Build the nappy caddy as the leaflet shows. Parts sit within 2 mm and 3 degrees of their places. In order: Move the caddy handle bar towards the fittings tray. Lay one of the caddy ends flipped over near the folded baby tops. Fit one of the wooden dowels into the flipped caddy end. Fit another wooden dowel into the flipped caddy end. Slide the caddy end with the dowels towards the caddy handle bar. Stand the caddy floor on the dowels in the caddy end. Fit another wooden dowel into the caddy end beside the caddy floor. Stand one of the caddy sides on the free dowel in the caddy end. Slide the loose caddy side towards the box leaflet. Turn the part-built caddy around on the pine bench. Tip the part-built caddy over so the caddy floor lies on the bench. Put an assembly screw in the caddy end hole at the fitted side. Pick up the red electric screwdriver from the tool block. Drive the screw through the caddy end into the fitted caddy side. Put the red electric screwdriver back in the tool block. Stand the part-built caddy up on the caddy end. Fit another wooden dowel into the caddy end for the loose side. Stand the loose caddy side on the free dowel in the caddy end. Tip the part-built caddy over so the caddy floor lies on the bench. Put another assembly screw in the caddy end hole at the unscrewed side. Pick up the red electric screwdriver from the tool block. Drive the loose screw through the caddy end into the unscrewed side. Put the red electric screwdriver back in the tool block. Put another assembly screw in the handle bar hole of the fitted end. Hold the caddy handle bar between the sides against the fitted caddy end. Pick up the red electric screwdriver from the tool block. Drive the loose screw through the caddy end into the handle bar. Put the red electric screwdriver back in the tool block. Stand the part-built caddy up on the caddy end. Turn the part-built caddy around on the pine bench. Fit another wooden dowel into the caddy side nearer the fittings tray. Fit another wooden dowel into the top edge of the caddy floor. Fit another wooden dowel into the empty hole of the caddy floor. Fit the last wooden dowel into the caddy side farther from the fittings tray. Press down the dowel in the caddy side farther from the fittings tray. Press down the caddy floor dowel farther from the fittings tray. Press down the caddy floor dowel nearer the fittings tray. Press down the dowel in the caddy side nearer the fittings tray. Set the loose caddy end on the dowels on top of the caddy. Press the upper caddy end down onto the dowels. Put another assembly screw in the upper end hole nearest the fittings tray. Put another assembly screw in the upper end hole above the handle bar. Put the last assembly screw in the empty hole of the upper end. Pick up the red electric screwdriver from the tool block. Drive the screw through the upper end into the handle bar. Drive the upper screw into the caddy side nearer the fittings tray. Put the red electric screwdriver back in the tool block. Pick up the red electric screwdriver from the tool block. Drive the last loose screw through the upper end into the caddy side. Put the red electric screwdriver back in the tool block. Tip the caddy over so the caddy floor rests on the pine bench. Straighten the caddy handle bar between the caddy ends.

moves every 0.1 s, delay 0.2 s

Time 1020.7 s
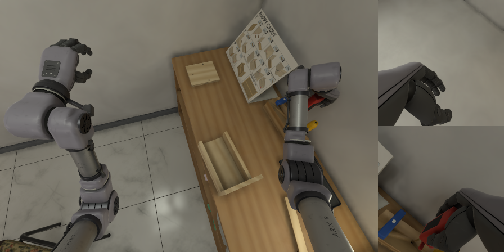C566 R624649340502600494594500534035t520518624i522569626m505567625r488566620l469562609e576625260 L424590338497567574490573433037t515479624i523428625m505428625r487428621l467427609e427643243 E500566

hold
R500500500
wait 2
R500508500
R500518500
R500525500
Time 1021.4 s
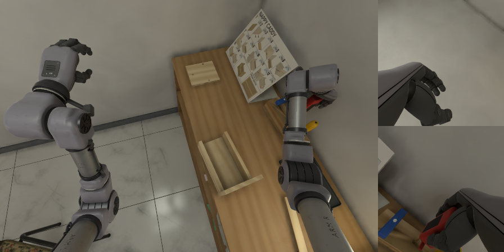C566 R624650340502600494594500534035t520518624i522569626m505567625r488566620l469562609e575626260 L424590338497567574490573433037t515479624i523428625m505428625r487428621l467427609e427643243 E500566

R500525500
R501521500
R501516500
R500508500t501549479i498472489r501493498
hold
